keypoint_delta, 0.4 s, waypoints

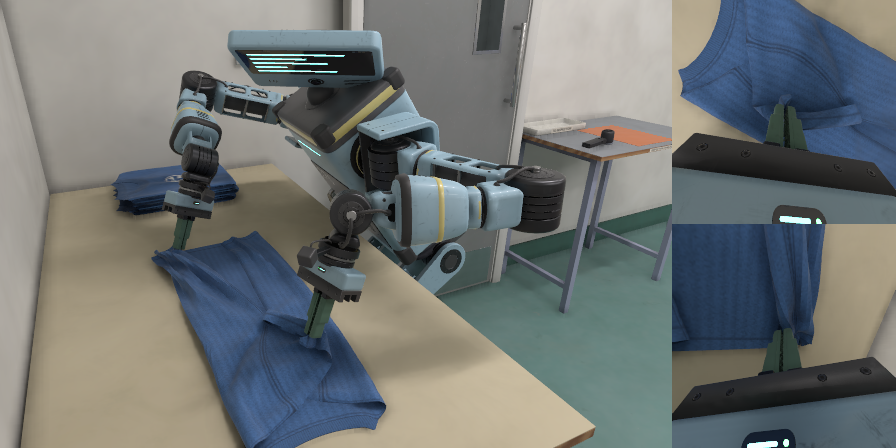R -380 534 1075, -25 90 -36, -56 -44 -70, 2. L -38 504 692, -29 92 -25, -65 0 76, 4. Base. Camera 572, 0 41 91, 100 0 0

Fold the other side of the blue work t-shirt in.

R507509507495496491501500497 L515520505503504510509504502 B500500500
